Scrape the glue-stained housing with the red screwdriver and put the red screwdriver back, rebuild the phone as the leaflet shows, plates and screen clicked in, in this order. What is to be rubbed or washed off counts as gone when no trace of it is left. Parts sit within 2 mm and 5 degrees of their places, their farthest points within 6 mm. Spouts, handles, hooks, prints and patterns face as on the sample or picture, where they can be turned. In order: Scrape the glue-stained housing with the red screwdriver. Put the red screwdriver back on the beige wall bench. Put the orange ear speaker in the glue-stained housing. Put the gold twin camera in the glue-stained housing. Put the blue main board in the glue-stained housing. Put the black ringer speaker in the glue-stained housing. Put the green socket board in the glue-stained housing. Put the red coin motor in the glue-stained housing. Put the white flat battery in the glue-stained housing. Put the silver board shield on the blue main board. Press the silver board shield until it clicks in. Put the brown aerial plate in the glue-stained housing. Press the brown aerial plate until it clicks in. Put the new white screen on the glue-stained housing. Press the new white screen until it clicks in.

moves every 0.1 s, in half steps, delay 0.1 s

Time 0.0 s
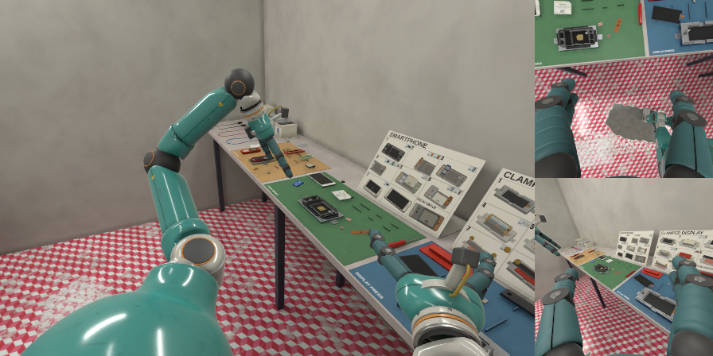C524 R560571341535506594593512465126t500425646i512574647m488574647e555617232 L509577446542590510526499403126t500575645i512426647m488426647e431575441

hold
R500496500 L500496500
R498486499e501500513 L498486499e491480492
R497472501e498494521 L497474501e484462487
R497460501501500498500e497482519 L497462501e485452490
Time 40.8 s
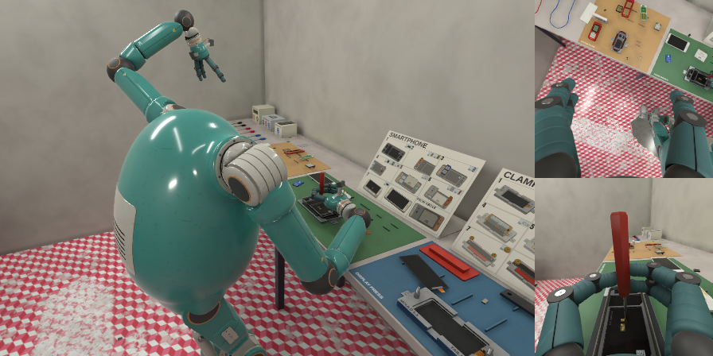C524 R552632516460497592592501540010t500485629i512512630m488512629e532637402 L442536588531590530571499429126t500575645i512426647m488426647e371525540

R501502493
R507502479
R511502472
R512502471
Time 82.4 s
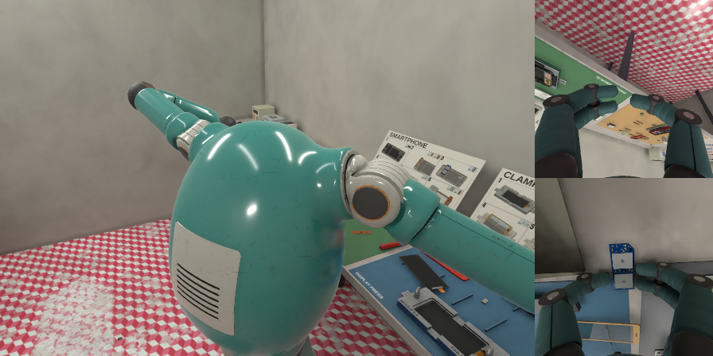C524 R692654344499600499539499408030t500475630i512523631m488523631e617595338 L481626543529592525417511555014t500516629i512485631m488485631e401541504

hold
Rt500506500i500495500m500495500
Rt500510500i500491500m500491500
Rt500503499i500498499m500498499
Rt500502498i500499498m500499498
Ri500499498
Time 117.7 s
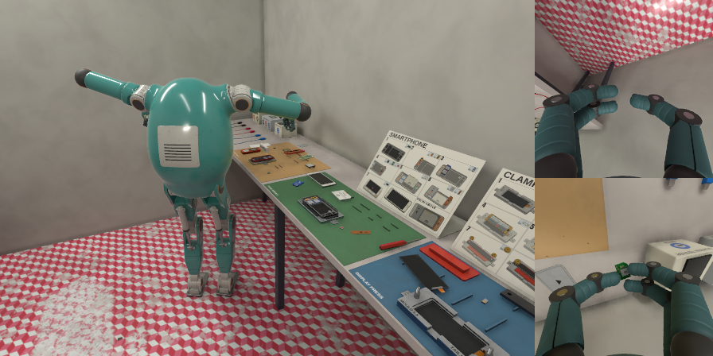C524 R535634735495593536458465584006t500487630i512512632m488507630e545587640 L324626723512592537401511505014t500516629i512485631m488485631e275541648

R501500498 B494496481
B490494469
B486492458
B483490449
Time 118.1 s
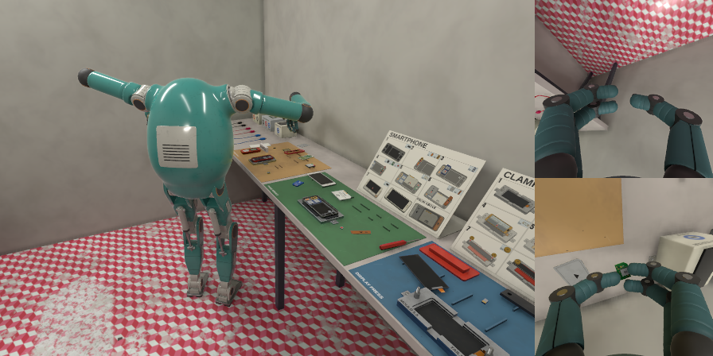C524 R545634723498593536464465587006t500487630i512512632m488507630e549587624 L333626725515592536401511512014t500516629i512485631m488485631e280541655

B480488440
B478487433
B475486427
B474486423
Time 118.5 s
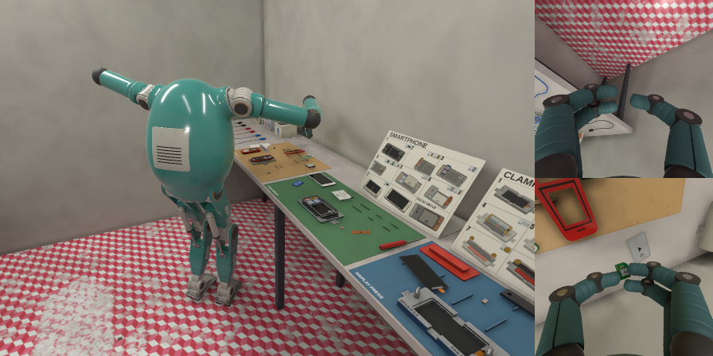C524 R566634687504593536481465592006t500487630i512512632m488507630e552587586 L358626728521592532405511530014t500516629i512485631m488485631e294541669

B473486422
B473486421
B474486423
B476486427
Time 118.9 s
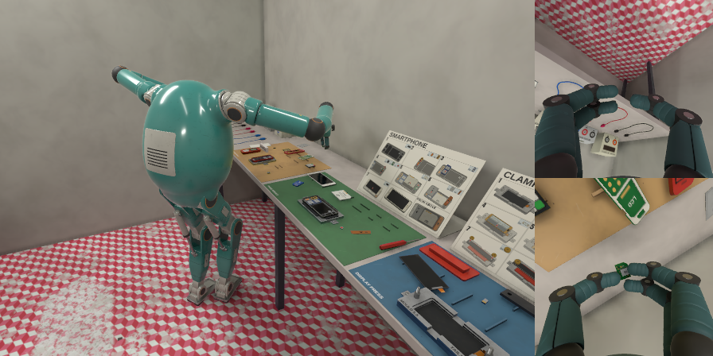C524 R583634636513593534503465594006t500487630i512512632m488507630e545587542 L390626724528592527415511551014t500516629i512485631m488485631e314541683

R500500502498500498500 B478487433
R500500502 B480489439
B483490449
B486492458
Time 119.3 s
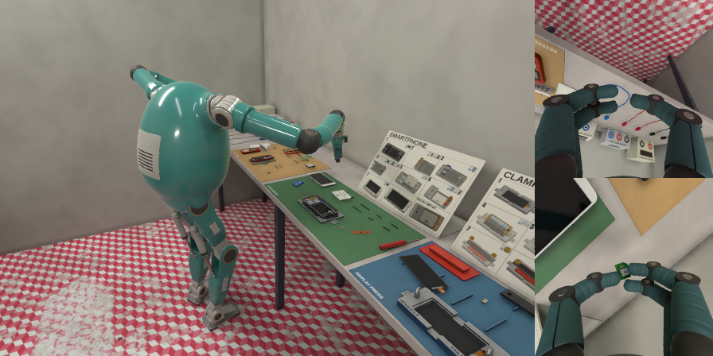C524 R587634591520593530521466592006t500487630i512512632m488507630e533587509 L416626716533592521426511567014t500516629i512485631m488485631e332541690

B490494469
B494496480
hold
hold
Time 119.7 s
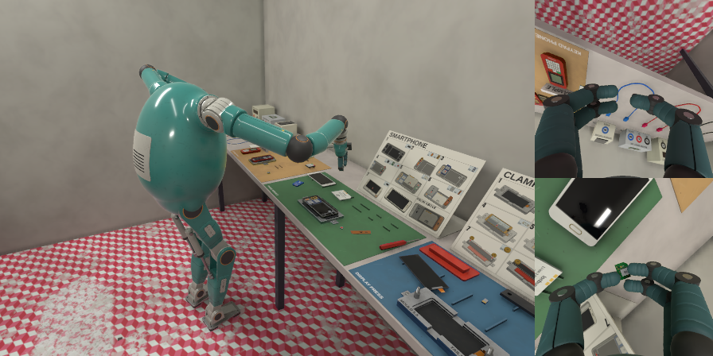C524 R586634573522593529528466590006t500487630i512512632m488507630e527587498 L426626711534592518432511573014t500516629i512485631m488485631e339541691

hold
hold
hold
R497496493501506502500
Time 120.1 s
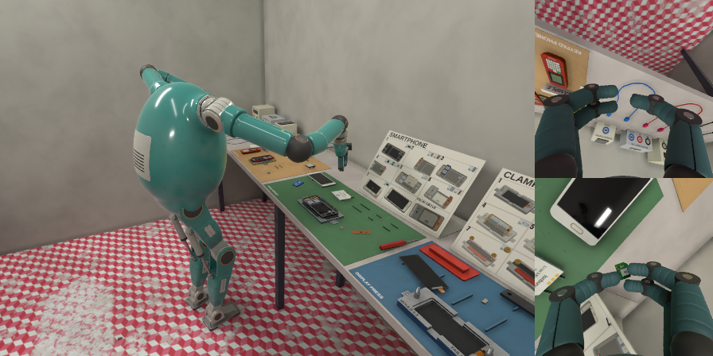C524 R587634574522593529528466590006t500487630i512512632m488507630e528587498 L426626711534592518432511572014t500516629i512485631m488485631e339541691

R494490485503514503500
R489490470506528504500
R482496453510544509500
R477498440515556511500
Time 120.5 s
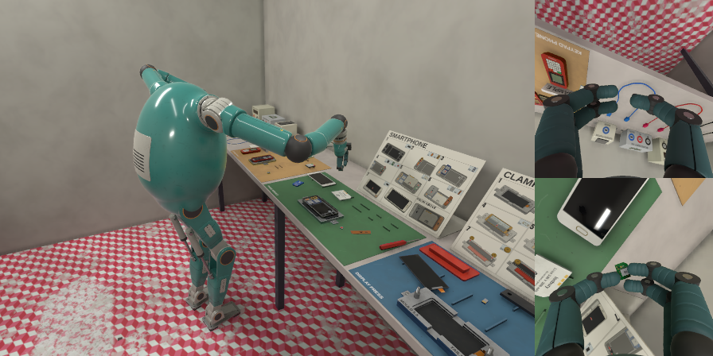C524 R585632569524593528542464583006t500487630i512512632m488507630e524585492 L426626711535592518432511573014t500516629i512485631m488485631e339541691

R474500433518562512500
R472500429518566512500
R472500429518568512500
R472500429519566514500
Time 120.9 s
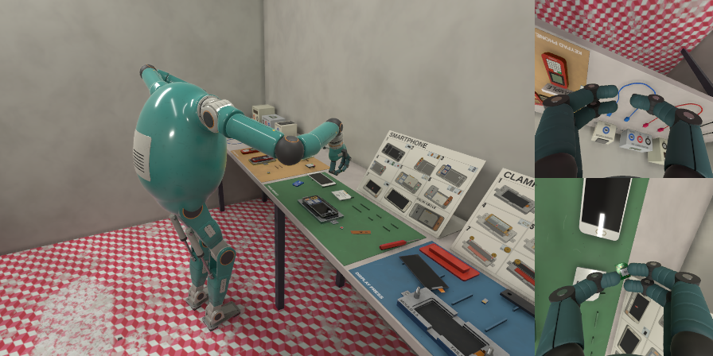C524 R578632553530591528580460544006t500487630i512512632m488507630e514581478 L426626711535592518432511573014t500516629i512485631m488485631e339541691

R472500429519566514500e443506448
R471500430517566515500
R471502432515566515500
R473502431515568515500
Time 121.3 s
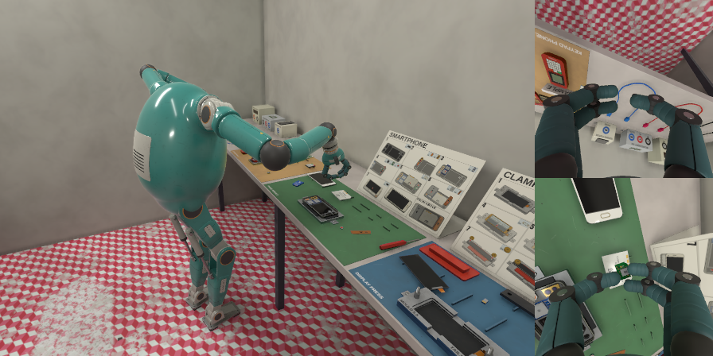C524 R573632540533591526594465501006t500487630i512512632m488507630e502583467 L426626711535592518432511573014t500516629i512485631m488485631e339541691

R473500431513566516500
R473500431508566518500
R475500435501566519500
R476500438495566519500
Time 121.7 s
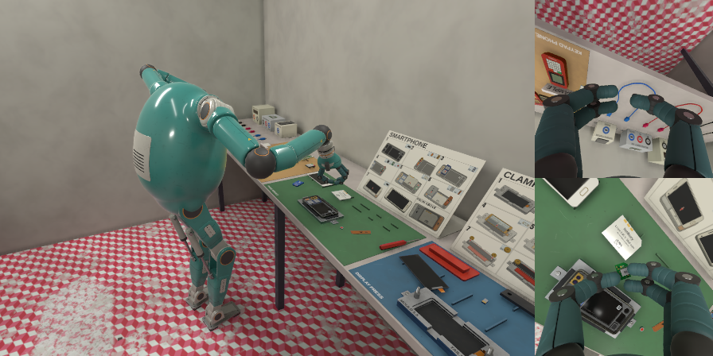C524 R567632524533593517586479453006t500487630i512512632m488507630e494585463 L426626711535592518432511573014t500516629i512485631m488485631e339541691

R475500441491566521500
R477498440487566521500
R477500440484566518500t500502499i500495497
R478510442480564515500
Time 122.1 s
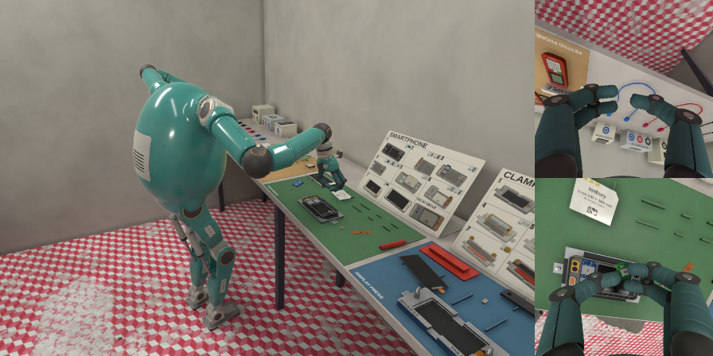C524 R562632511522597497556485418006t500487630i512512632m488507630e494583462 L426626711534592518432511573014t500516629i512485631m488485631e339541691

R479524444479562511500
R483546459483548507500
R489564474488530503500
R495558487494514500500
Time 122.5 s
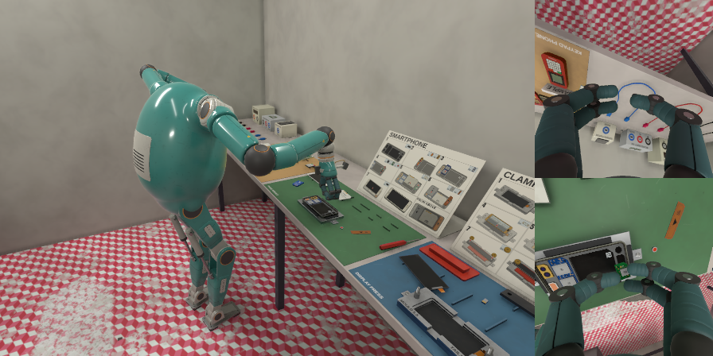C524 R558639500510597478521477405006t500487630i512512631m488507630e495584463 L426626711534592518432511573014t500516629i512485631m488485631e339541691

R497536497e499510503
R499516503e500500500
R501506502
hold
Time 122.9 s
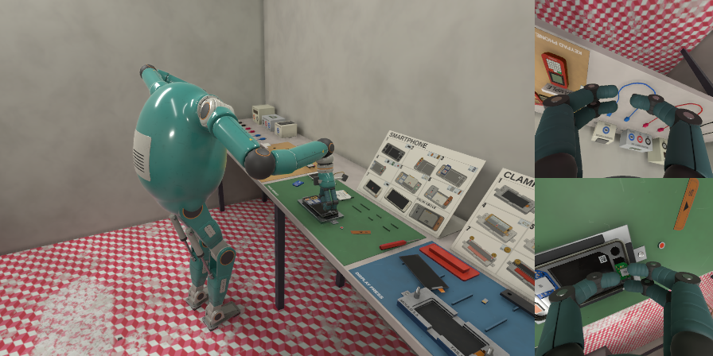C524 R557646499510597476518475405006t500487630i512512631m488507630e495586464 L426626711535592518432511573014t500516629i512485631m488485631e339541691

R500500500
hold
R501502497503500503500
R503506497506500504500
R504512498505498502500
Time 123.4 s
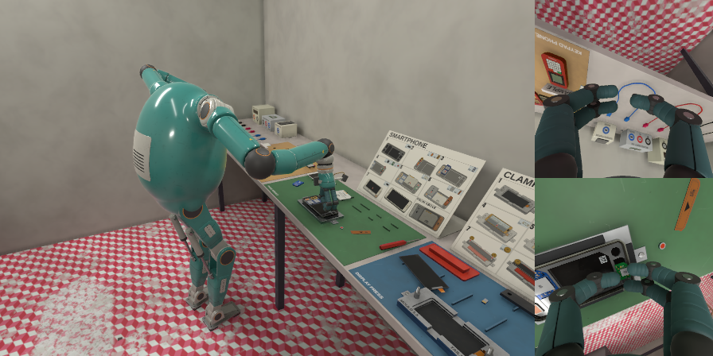C524 R558647499508597478518477404006t500487630i512512631m488507630e495586464 L426626711534592518432511573014t500516629i512485631m488485631e339541691

R502514499504498500500
R500510500503500501500
hold
hold
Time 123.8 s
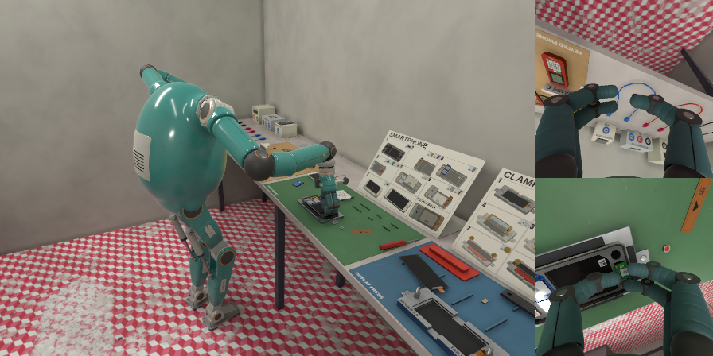C524 R558649499508598480519479404006t500487630i512512631m488507630e495587464 L426626711534592518432511573014t500516629i512485631m488485631e338541691

hold
R498500501
R498500501502502499500
hold
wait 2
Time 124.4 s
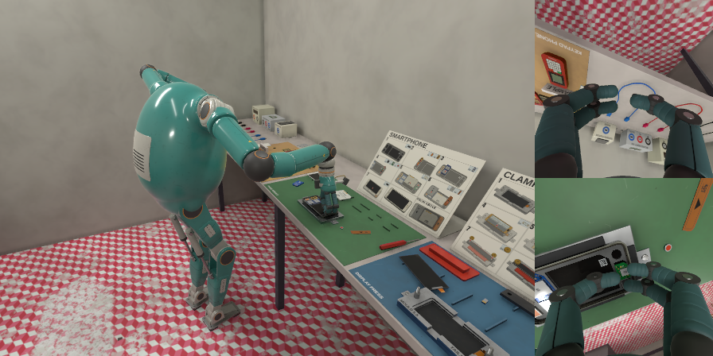C524 R558649499508598481518480404006t500487630i512512631m488507630e494587464 L426626711534592518432511573014t500516629i512485631m488485631e338541691

hold
Ri500496498
Rt500501500i500499500
Rt500499500i500501500m500501500
Rt500497500i500502500m500503500
Ri500503500
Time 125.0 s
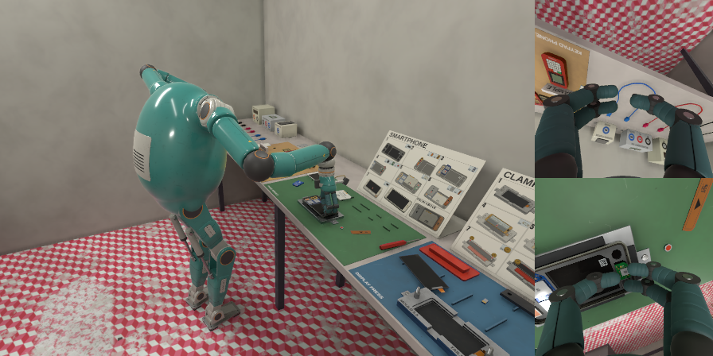C524 R558649499508598481518480404009t500485630i512513631m488508630e494587464 L426626711534592518432511573014t500516629i512485631m488485631e338541691

Rt500499500i500501500m500505501
Ri500500499
Rm500504500
Rt500501499m500502500
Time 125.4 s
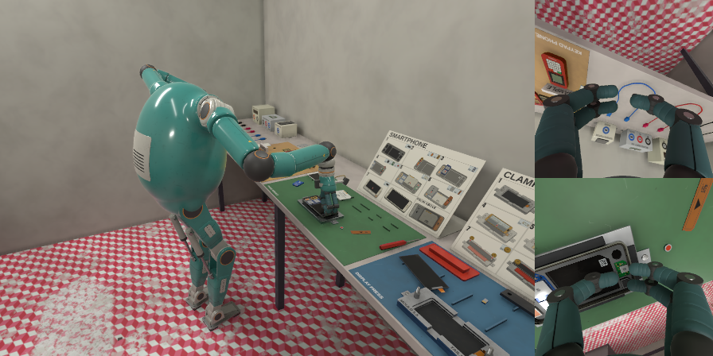C524 R558649499508598481518480404011t500485629i512514631m488513630e494587464 L426626711534592518432511573014t500516629i512485631m488485631e339541691

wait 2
R500490500t500498500i500502500m500503500
R500476500
R499454498
R500438496503506497500
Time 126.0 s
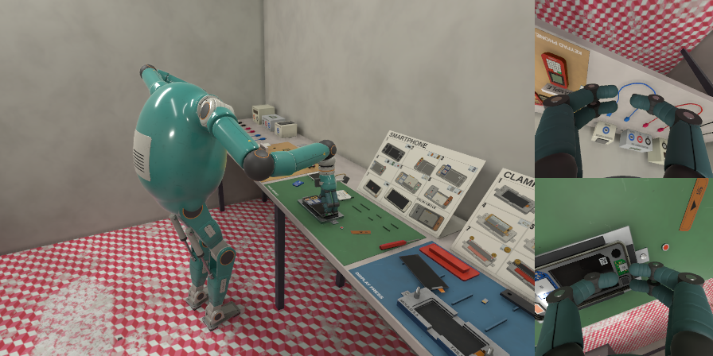C524 R558645499508598481518480404015t500483629i512515631m488515630e494585463 L426626711534592518432511573014t500516629i512485631m488485631e339541691

R506434484511518491500
R511444474520532485500
R515468463523544484500
R518490460524550485500
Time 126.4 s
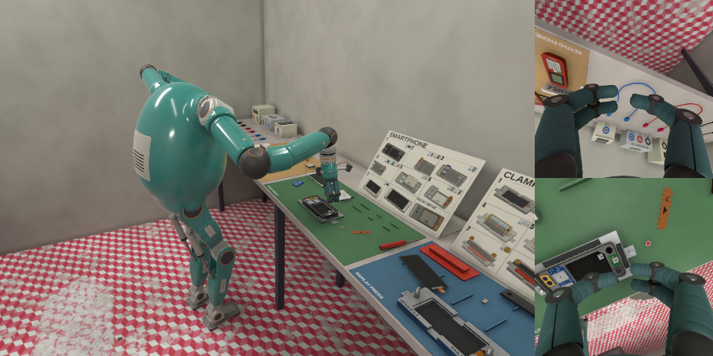C524 R559632495513599490500490401016t500483630i512516631m488516630e488587460 L426626711535592518432511573014t500516629i512485631m488485631e338541691

R520500459520554496500
R522502458514554507500
R522512460510554518500
R520526465506550524500
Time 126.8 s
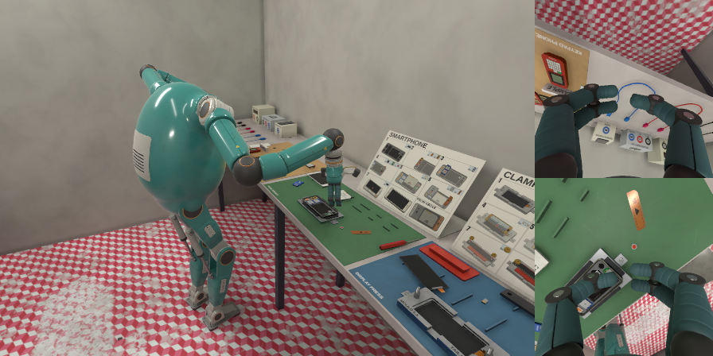C524 R564632486511599498461503408016t500483630i512516631m488516630e489590462 L426626711535592518432511573014t500516629i512485631m488485631e338541691

R514546477503534518500
R506560489499516509500e509514511
R500552496e500512504
R500532500500500500500
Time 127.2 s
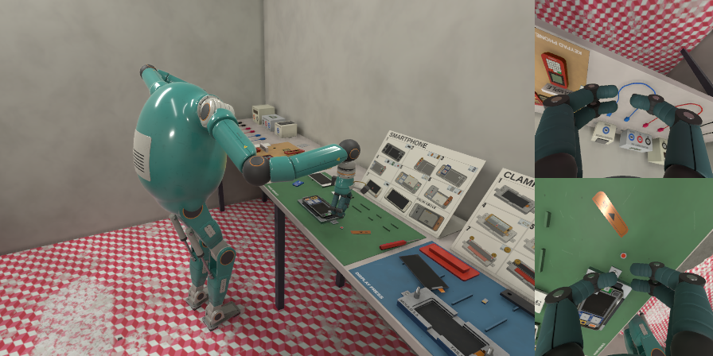C524 R566643482500600499442499419016t500483630i512516631m488516630e493592465 L426626711534592518432511573014t500516629i512485631m488485631e339541691

R500516500
hold
hold
hold
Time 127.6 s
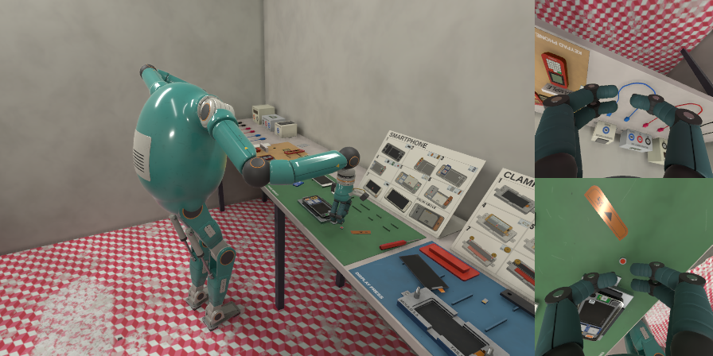C524 R566646482500600500442500418016t500483630i512516631m488516630e493593465 L426626711535592518432511573014t500516629i512485631m488485631e339541691

R498504501
R500510500
R500520500
R501526502
R500530500
